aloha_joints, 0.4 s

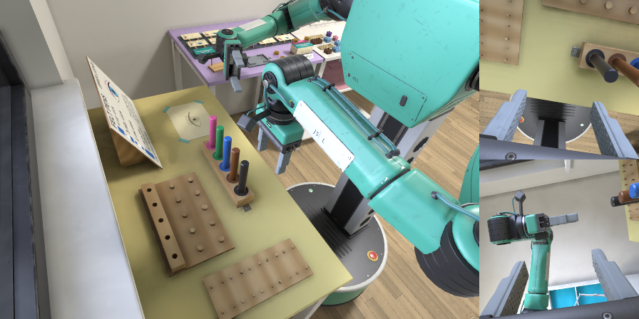R joints -34 54 19 127 142 -51 3, 385 -277 284, 34 94 0, 0 0 -100, 70. L joints 78 20 -81 111 82 -99 86, 467 2 249, -1 1 -100, -7 -100 -1, 70. Torso joints 663. Base. Camera 812 344 733, -41 -55 -72, -85 53 8
[1.358, 0.350, -1.410, 1.944, 1.424, -1.728, 1.495, 0.63, -0.594, 0.934, 0.336, 2.212, 2.486, -0.890, 0.057, 0.63, 0.663, 0.000, 0.000, 0.000]

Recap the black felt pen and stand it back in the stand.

done
